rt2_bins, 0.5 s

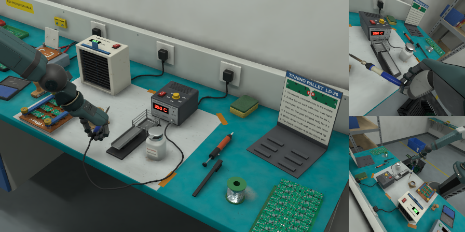R 664 69 106, -15 20 -97, 96 -21 -19, 6, tips 16 35 124, 24 57 126, 6 56 124. Base. Camera 832 -947 917, 6 80 -60, 100 -7 0

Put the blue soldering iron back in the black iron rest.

0 136 128 116 146 150 75 255 128 128 128 128 128 128 128 128 128 128 128 128
